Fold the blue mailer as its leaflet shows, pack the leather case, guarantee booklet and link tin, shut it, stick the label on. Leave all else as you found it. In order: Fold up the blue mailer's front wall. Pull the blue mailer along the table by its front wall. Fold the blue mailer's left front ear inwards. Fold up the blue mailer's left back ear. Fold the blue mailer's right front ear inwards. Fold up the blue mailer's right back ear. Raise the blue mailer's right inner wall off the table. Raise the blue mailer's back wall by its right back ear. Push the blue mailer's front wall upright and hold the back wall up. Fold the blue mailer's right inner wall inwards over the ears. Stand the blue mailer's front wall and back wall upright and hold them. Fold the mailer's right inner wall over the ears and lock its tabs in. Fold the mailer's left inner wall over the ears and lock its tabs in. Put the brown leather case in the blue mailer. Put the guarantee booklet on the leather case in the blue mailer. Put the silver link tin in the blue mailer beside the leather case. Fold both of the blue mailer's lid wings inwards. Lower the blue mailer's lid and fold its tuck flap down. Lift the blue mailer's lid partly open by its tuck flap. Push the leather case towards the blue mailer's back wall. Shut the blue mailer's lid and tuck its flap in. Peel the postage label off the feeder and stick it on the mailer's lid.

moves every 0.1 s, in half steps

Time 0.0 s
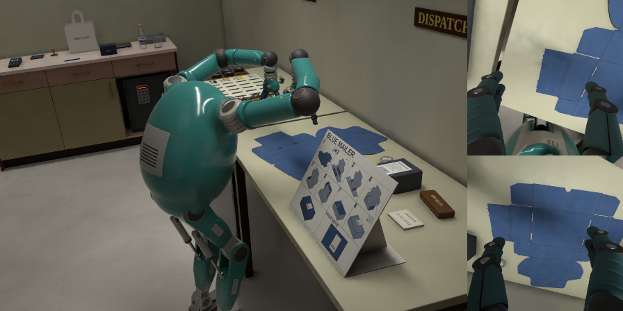C525 R550672700500600501437499578126t500425646i512574647m488574647e547632628 L528690787501600500563499423126t500575645i512426647m488426647e471638836

hold
R500492498 L500490500
R499474496502500498500e495482497 L500472500502500498500e499498496
R499460496501502496500e491462494 L500458500e496492491
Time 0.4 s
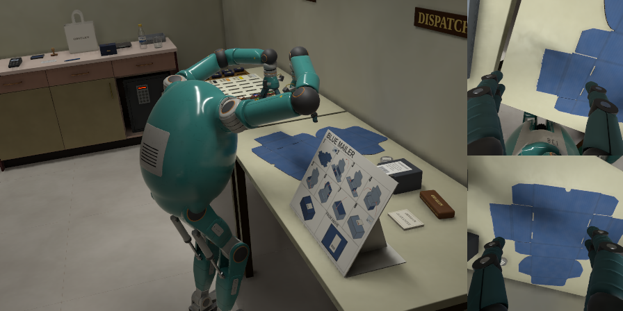C525 R550668699501600502437499578126t500425646i512574647m488574647e547631628 L528686787502600501563499423126t500575645i512426647m488426647e471638836

R500460498e487446495 L500462498e491484486
R502482500e491456498 L498488500498500502500e494496489
R504500501498500502500e500486502 L500506502e496512493
Re507504505 L502512502498500502500
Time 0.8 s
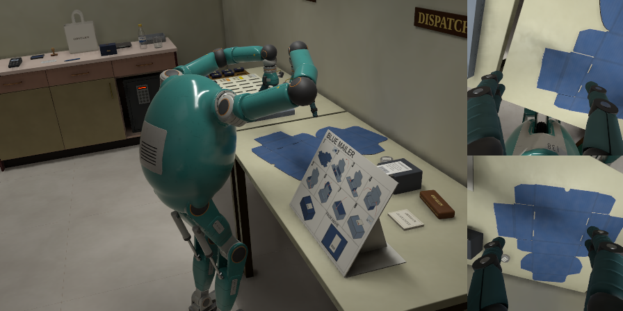C525 R550664700501600501437499578126t500425646i512574647m488574647e544623627 L528683787501600500563499423126t500575645i512426647m488426647e470637834

hold
hold
hold
E524500
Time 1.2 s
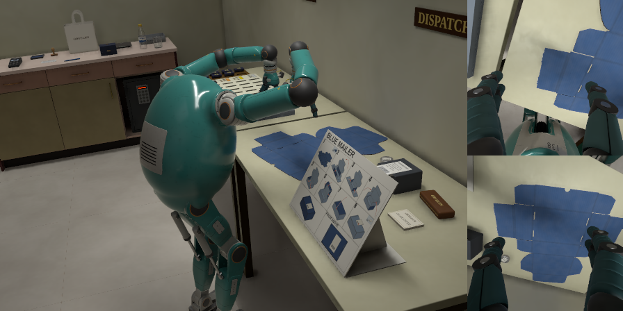C525 R550665700500600501437499577126t500425646i512574647m488574647e545624628 L528683787501600500563499423126t500575645i512426647m488426647e470637834

hold
hold
hold
hold
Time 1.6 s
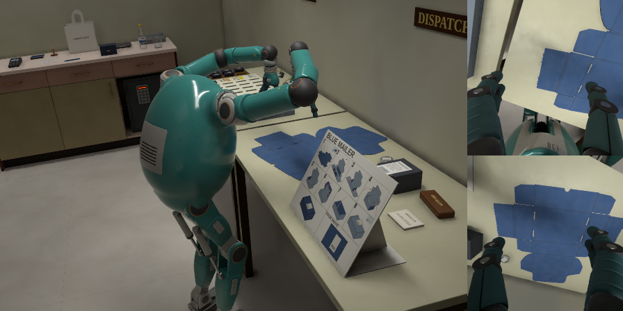C525 R550665700500600501437499577126t500425646i512574647m488574647e545624628 L528683787501600500563499423126t500575645i512426647m488426647e470637834

hold
B499500498
B495502489
B488505476
B480508462
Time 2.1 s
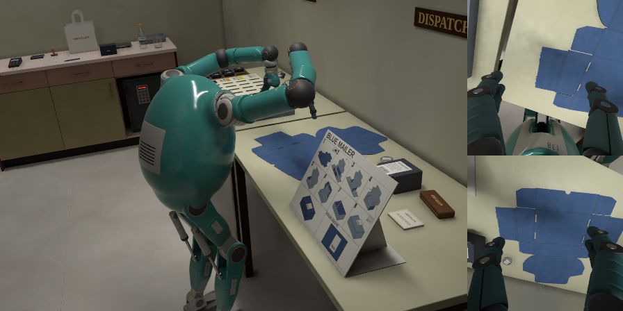C525 R548665696500600501439499580126t500425646i512574647m488574647e540624623 L529684784501600500561499420126t500575645i512426647m488426647e472637832

B474510449
R495498497500500500500 B470512439
B466514432
B464515428
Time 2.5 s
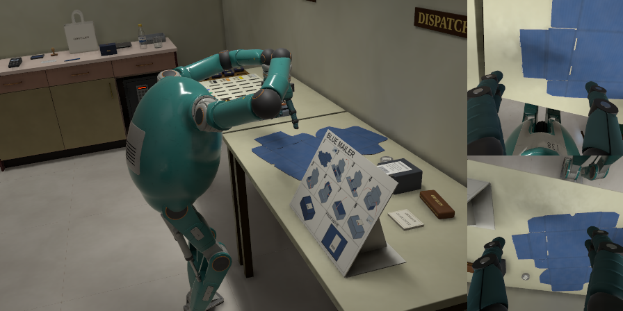C525 R532665677500600501452499588126t500425646i512574647m488574647e508624604 L526683767501600500548500412126t500575645i512426647m488426647e478637821

B464515427
B465515429
B467514433
B470512441
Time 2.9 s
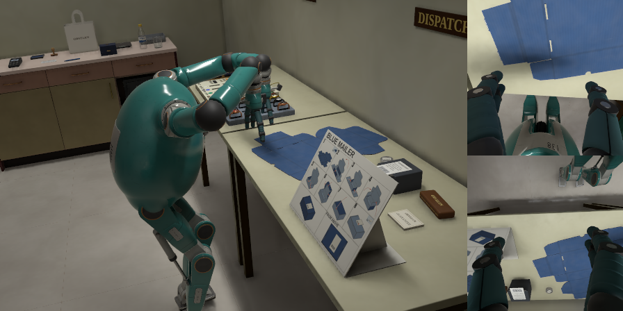C525 R500665652500600501474499597126t500425646i512574647m488574647e466624589 L517683741501600500526500403126t500575645i512426647m488426647e483637807

B475510451
B482507463
B489504476
hold
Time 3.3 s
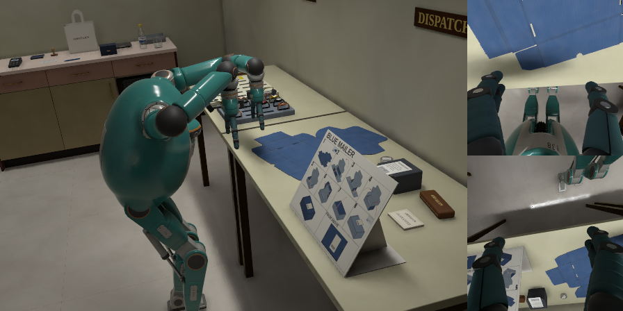C525 R483664643501600501486499599126t500425646i512574647m488574647e442624584 L510683729501600500514500401126t500575645i512426647m488426647e485637799

hold
hold
hold
hold
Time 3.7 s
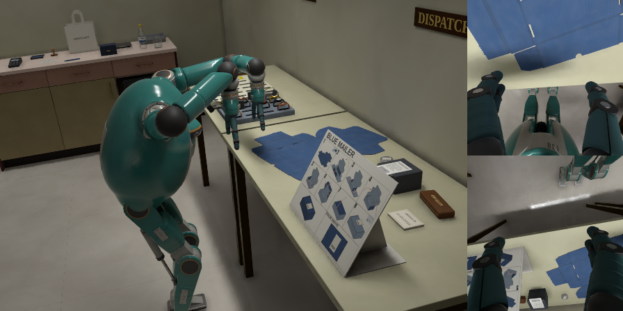C525 R484665643500600501486499599126t500425646i512574647m488574647e442624584 L511683729501600500514499401126t500575645i512426647m488426647e485637799

E502499
E519491
E548477
E581460
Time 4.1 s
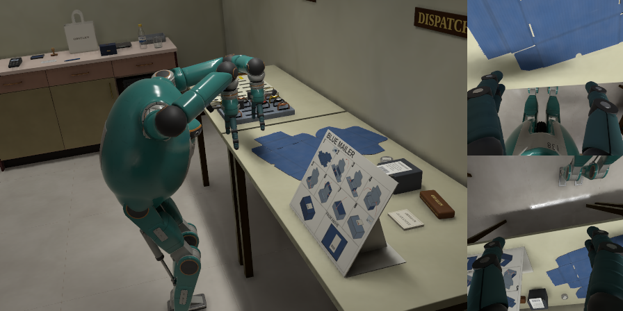C525 R484665643500600501486499599126t500425646i512574647m488574647e442624584 L510683729501600500514499401126t500575645i512426647m488426647e485637799

E606448
E616443
E606448
E579462
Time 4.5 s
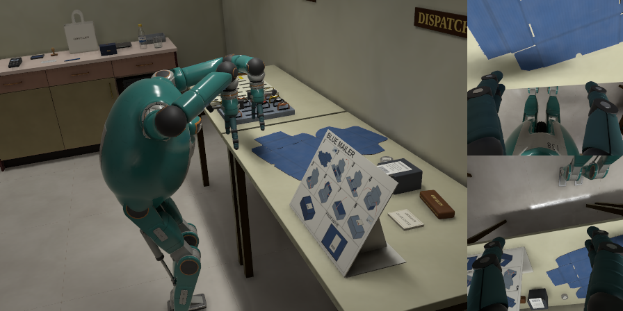C525 R483665643500600501486499599126t500425646i512574647m488574647e442624584 L510683729501600500514499401126t500575645i512426647m488426647e485637799

hold
hold
hold
hold
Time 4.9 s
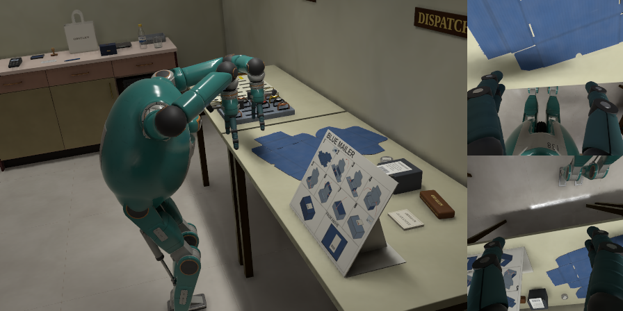C525 R483665643500600501486499599126t500425646i512574647m488574647e442624584 L510683729501600500514499401126t500575645i512426647m488426647e485637799

hold
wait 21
R500502504502498500500
R498504510506496502500
R496506516510494504500
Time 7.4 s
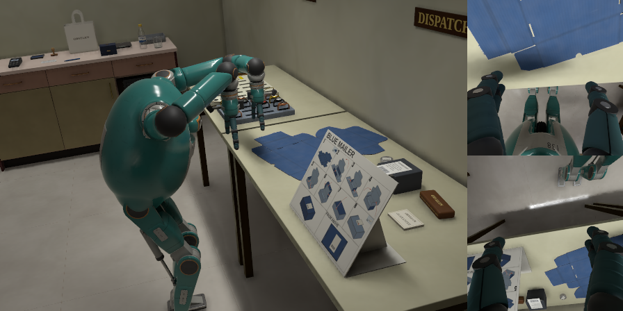C525 R483665644500600503485497599126t500425646i512574647m488574647e442624584 L510683729501600500514499401126t500575645i512426647m488426647e485637799

R493508524514490506500
R491508532518486506500
R491508540522484507500
R489508548526484509500
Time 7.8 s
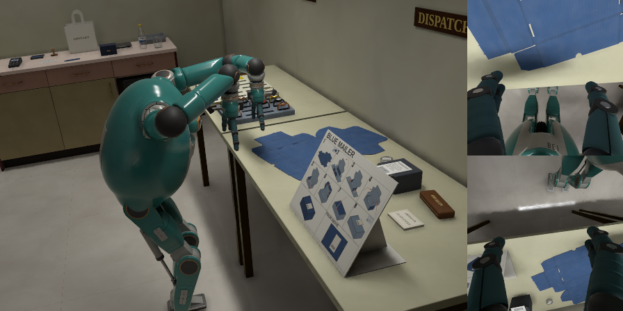C525 R482666650495599513477486596126t500425646i512574647m488574647e442624584 L510683729501600500514499401126t500575645i512426647m488426647e485637799

R487508554532482511500
R487504558536482509500
R488498564540484507500
R488492568546484507500
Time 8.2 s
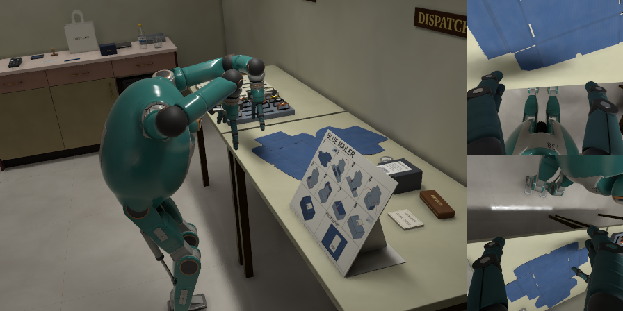C525 R478667665484591538466458584126t500425646i512574647m488574647e442624584 L510683729501600500514499401126t500575645i512426647m488426647e485637799

R492486572550486507500e506510494
R498478572552492505500e506512496
R504468576556496503500e508512494
R512464570558502503500e504510496
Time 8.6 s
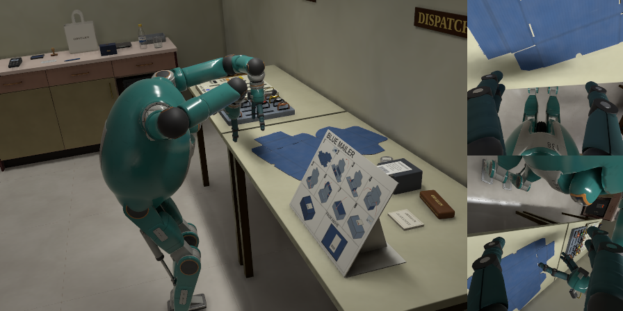C525 R477662681477570568463429560126t500425646i512574647m488574647e444625584 L510683729501600500514499401126t500575645i512426647m488426647e485637799

R524460567560510502500e502510496
R541462557556520501500e504512496
R555462545552528501500e504514496
R571470534546536501500e506514496
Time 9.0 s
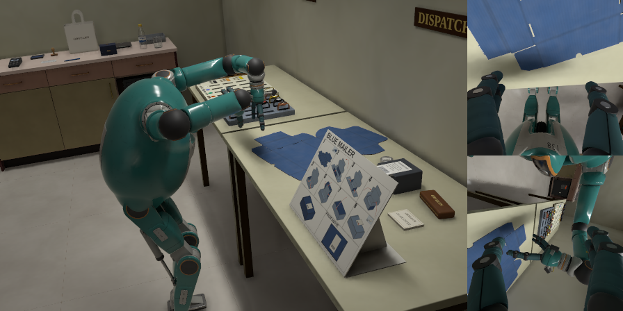C525 R485652694486535593470410530126t500425646i512574647m488574647e444627584 L510683729501600500514499401126t500575645i512426647m488426647e485637799

R586484518538546503500e506512498
R596502502528552505500e504510496
R602526485518556506500e506508498
R605552467506560510500e504506498
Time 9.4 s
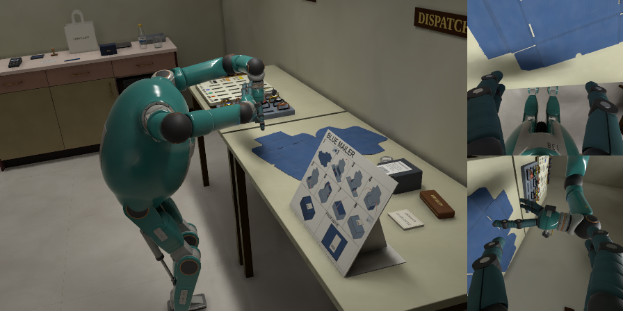C525 R506651696521514597482403518126t500425646i512574647m488574647e446629583 L510683729501600500514499401126t500575645i512426647m488426647e485637799

R599576451492562514500e504510498
R590596438480560517500e508512498
R578604432469552519500
R566604430461544521500
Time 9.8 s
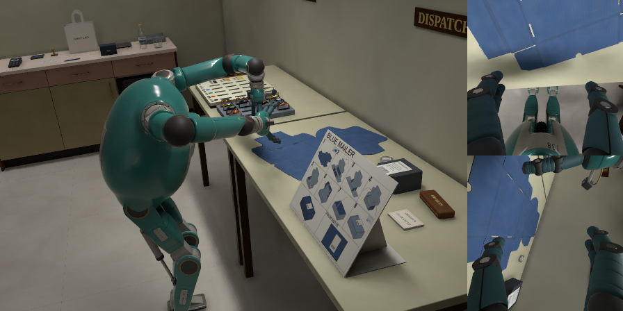C525 R526671684556531577505406534126t500425646i512574647m488574647e448632583 L510683729501600500514499401126t500575645i512426647m488426647e485637799

R554594435458534519500
R543576445456524519500
R535554461458512517500
R527538475460504517500e544514515
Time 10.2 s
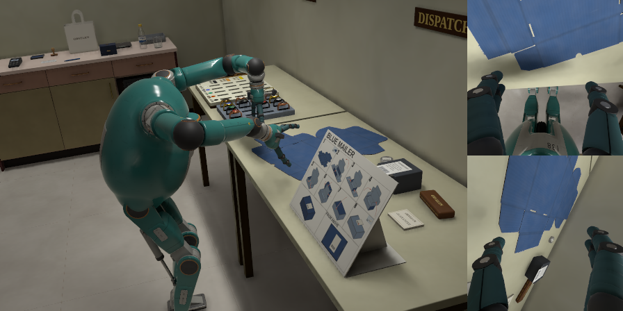C525 R537689672561559552524423559126t500425646i512574647m488574647e455636585 L510683729501600500514499401126t500575645i512426647m488426647e485637799

R518530484462496517500e546506519
R510520492464490517500e545500523
R500520496465486521500e545498525
R494506500467482521500e541488527
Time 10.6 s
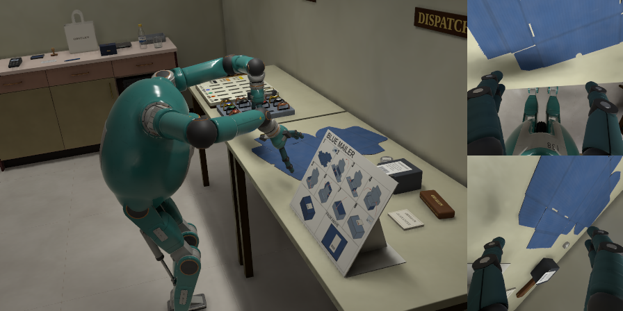C525 R539694670549579537527446580126t500425646i512574647m488574647e464636589 L510683729501600499514499401126t500575645i512426647m488426647e485637799

R486504502467480521500
R482496504469478521500e537488527
R478498503471476521500e535482529
R478488503475474521500e529478527
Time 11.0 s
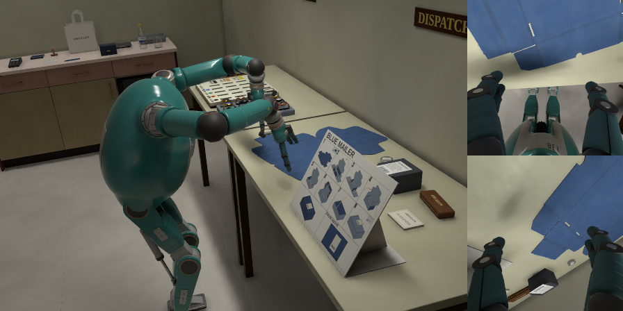C525 R534695670530592523519470594126t500425646i512574647m488574647e472634595 L510684729500600500514500401126t500575645i512426647m488426647e485638799

R476480503477476519500e525476527
R474484501477476519500e525480527
R476480501482476518500e521476527
R478482499484480518500e519480525
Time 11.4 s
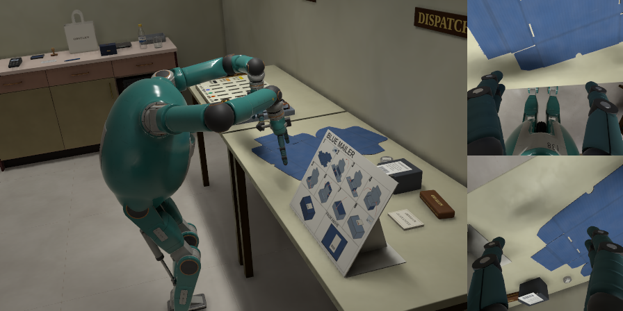C525 R528691670514598512503488599126t500425646i512574647m488574647e477629601 L510684729501600500514499401126t500575645i512426647m488426647e485638799

R480478499486482516500e514482518
R482482500488484514500e512484516
R484482500492486510500e508484514
R488486500494488508500e508486514
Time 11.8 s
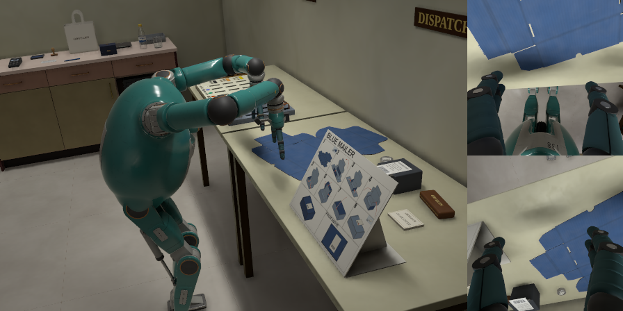C525 R524687669504600503491497600126t500425646i512574647m488574647e480625604 L510683729501600500514499401126t500575645i512426647m488426647e485637799

R492486500494492506500
R494494500496496506500
R498496500
hold
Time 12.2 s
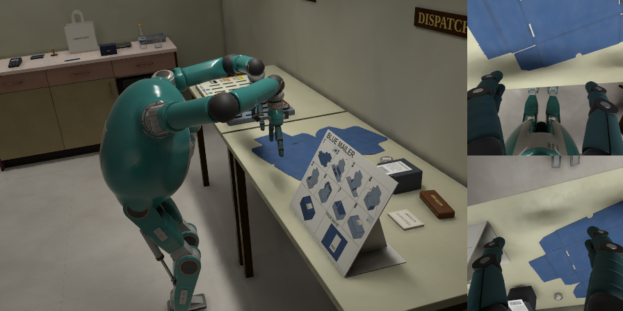C525 R523685669500600500487500599126t500425646i512574647m488574647e480624606 L510683729501600500514499401126t500575645i512426647m488426647e485637799

hold
R512506512500496500500t500503500i500497500m500497500 L469496527487490530500t500497500i500504500m500504500
R523514525500492500500t500505500i500495500m500495500 L439488552472478559500t500488500i500512500m500512500
R529516531498492500500 L439470554462470565500t500488500i500512500m500512500
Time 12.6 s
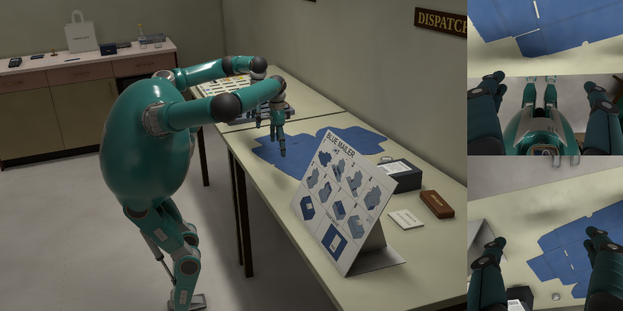C525 R525686671500600500484499599126t500428646i512570647m488570647e483624608 L503682734480597489522494403121t500570646i512432647m488432647e482641806

R529514531498492500500t500504500i500496500m500496500 L447452539458466561500t500490500i500511500m500511500
R529514527500492500500t500504500i500496500m500496500 L463434523453462555500t500493500i500511500m500511500
R529516525500492498500t500503501i500497501m500497501 L484422514449456551500t500494500i500511500m500511500
R529516527500494498500t500514503i500489502m500489502 L506412512447454543500t500495500i500511500m500511500
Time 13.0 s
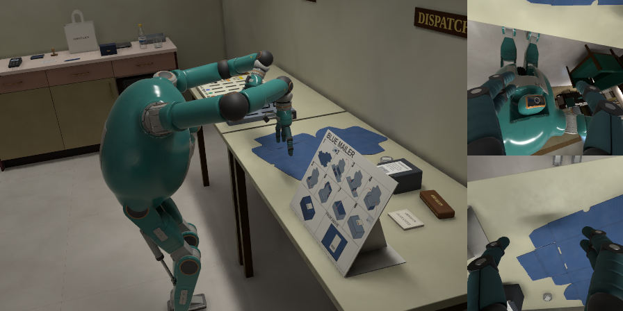C525 R532690678500600500478500598116t500433646i512566647m488566647e489627615 L495668739453572449554478419095t500558646i512446647m488446647e474649822

R529516529500494500500t500502501i500498501m500498501 L522406513447452537500t500494500i500511498m500511498
R529514529500492500500t500512501i500490501m500490501e521504535 L536408515449450531500t500493499i500511493m500511493
R529514529500492500500t500494497i500505498m500505498 L548414517453450525500t500492500i500512488m500512488
R529514529500492498500 L557420521458450519500t500491498i500511486m500511486
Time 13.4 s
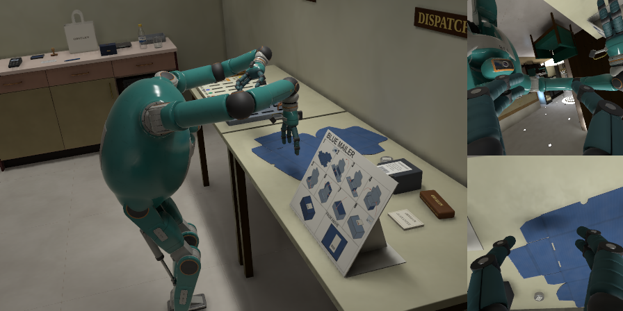C525 R538693684500600500473500596100t500442647i512558648m488558648e494628623 L502648742467536413584469455071t500550646i512462640m488462640e465654833

R529518527500492498500t500492498 L563428524460448517500t500491494i500504493m500504493
R529514527500492500500 L567434528462448517500t500491491i500503495m500503495
R527514527500494500500 L573440534466448515500t500490488
R527516527500494500500 L579450538472446515500t500490492i500501499m500501499
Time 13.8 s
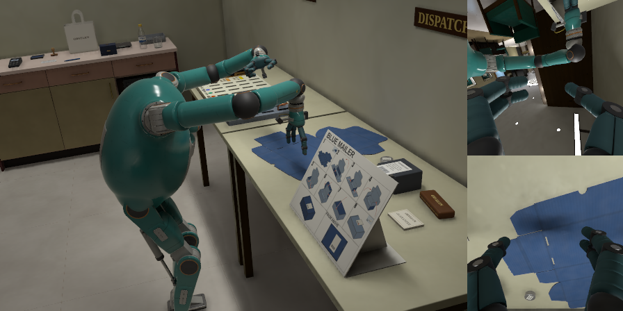C525 R544696690500600500468500595114t500434645i512565647m488565647e498631630 L518632748501507400597474499052t500538637i512468631m488468631e457657839

R529516527500492500500 L583462538476442515500t500489500i500507498m500507498
R529514529500492498500 L589484538484438518500t500502501i500501500m500501500
R527512527500492498500 L587500536489436520500t500500497
R521510521 L567514526498448516500t500503497i500497501m500497501
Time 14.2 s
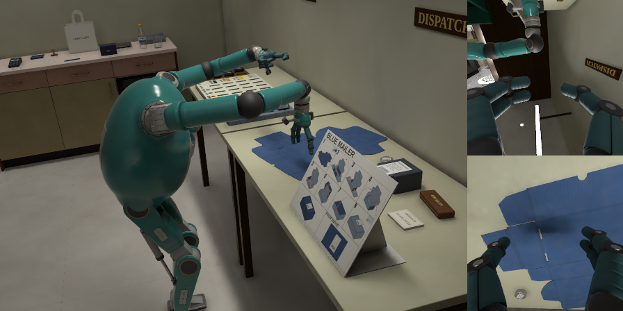C525 R550699697500600500462500593114t500434645i512565647m488565647e501635639 L537627756544497410589489544044t500533633i512471630m488471630e450653844

R516508514500496500500 L546522515504462512500t500500497i500498500m500498500
R514508512500496500500 L536526509506468512500t500500498
R514508512 L534528509506468514500
R512506512500498500500 L528528507508472512500
